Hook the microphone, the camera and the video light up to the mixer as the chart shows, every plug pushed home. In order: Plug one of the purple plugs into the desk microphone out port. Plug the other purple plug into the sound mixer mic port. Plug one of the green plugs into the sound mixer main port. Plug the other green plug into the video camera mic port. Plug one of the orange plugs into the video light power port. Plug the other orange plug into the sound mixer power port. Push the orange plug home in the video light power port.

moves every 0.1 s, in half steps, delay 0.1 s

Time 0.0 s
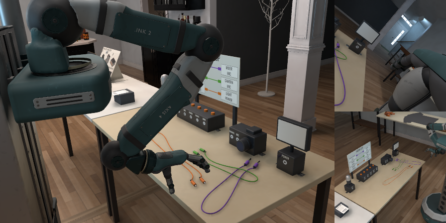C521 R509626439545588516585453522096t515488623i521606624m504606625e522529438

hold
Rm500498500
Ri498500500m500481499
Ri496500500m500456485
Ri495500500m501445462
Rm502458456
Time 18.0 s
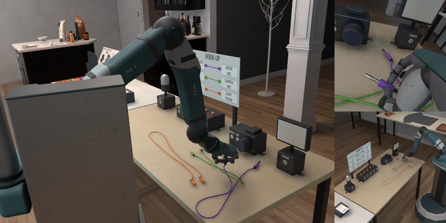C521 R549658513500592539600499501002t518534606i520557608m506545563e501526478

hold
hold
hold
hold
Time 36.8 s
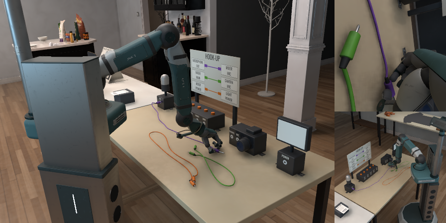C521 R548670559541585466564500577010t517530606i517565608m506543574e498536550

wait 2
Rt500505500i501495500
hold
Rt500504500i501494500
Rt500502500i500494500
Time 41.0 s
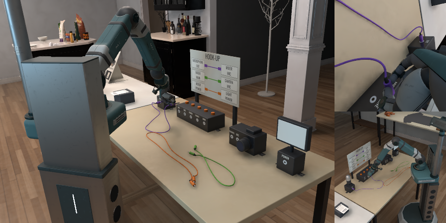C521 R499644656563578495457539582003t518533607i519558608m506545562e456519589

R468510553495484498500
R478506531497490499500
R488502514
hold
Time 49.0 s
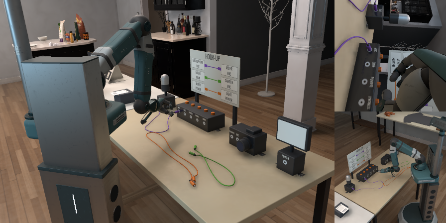C521 R501640621579557523495469595010t517529607i517565608m506543574e469528587

B488500461
B484501446
R501500497 B481501435
B479501430
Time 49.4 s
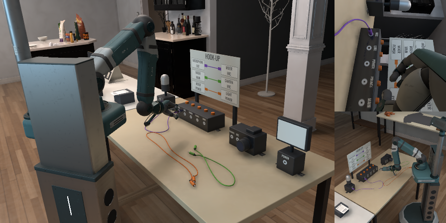C521 R509640608581557515505469595010t517529607i517565608m506543574e474528578

B478501428
R500500500500500500500 B478501430
B481501437
B484501448
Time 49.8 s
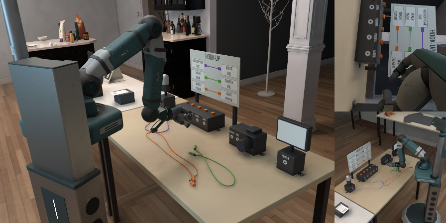C521 R523641578582557498524469592010t517529607i517565608m506543574e483528556

B488501462
B493500479
R499500503
hold
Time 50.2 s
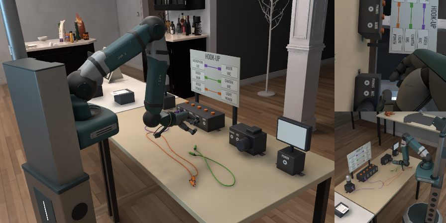C521 R528640560581557488535468588010t517529607i517565608m506543574e485528544

hold
hold
R499500498508504508500
R497502499515508515500
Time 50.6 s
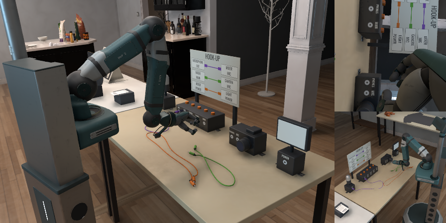C521 R528641561581557489535469588010t517529607i517565608m506543574e485528544

R494504496529514527500
R493508494540522537500
R492510492547528543500
R492512492550532546500
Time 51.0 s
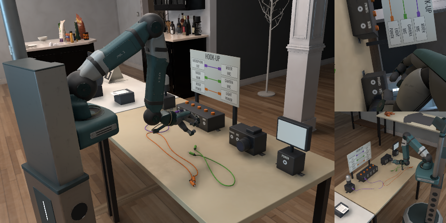C521 R526642560568573494550460577010t517529607i517565608m506543574e484525542

R492514492550536546500
R492516491550538546500
R492518491549540544500
R492520491549542542500
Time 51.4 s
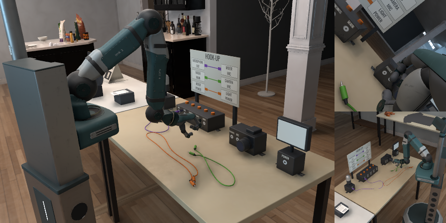C521 R524646559541591511579459545010t517529607i517565608m506543574e483521538

R491522489549544542500
R491524489548546540500
R492526491544544538500
R492524491538542534500
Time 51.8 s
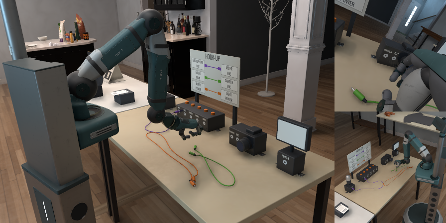C521 R521651558520592535597478504010t517529607i517565608m506543574e484522536

R492518492529532527500
R493512494518522516500
R497506497508510508500
hold
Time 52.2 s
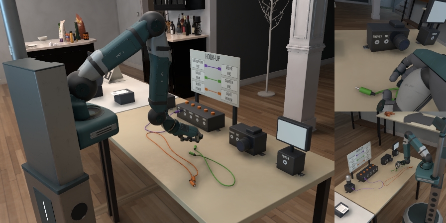C521 R519655558513585551597499477010t517529607i517565608m506543574e486524536

hold
R502500499500500500500
R503502501
R507512510500498500500
R511526521500496500500
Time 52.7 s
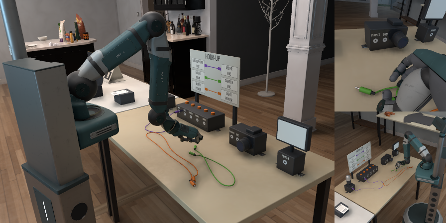C521 R519655558513585551597500476010t517529607i517565608m506543574e486524536

R518544536500494500500
R522556545500492500500
R520554541500492500500
R513542531500494500500
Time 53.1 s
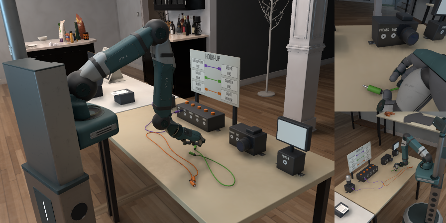C521 R522663565510585552598500480010t517529607i517565608m506543574e489532541

R507528521500496500500
R503518512
hold
R500504500
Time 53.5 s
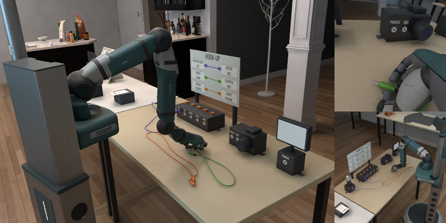C521 R524670570509585552599500483010t517529607i517565608m506543574e491539544

R500500500
hold
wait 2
Rt500505500i500495500
hold
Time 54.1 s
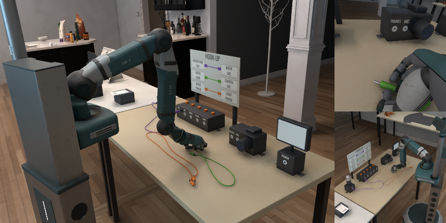C521 R524671570509585552599500483010t517529607i517565608m506543574e491540544

Ri500495500
Ri501495500
Rt500501500i501495500
Rt500498500i501495500
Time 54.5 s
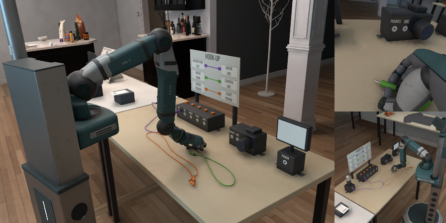C521 R524671570509585552599500483003t518534607i518559608m506543574e491540544

Rt500499499i500499499
Rt501504497i501497497m500500497
Rt501508496i501495496
Rt501508496m500500497
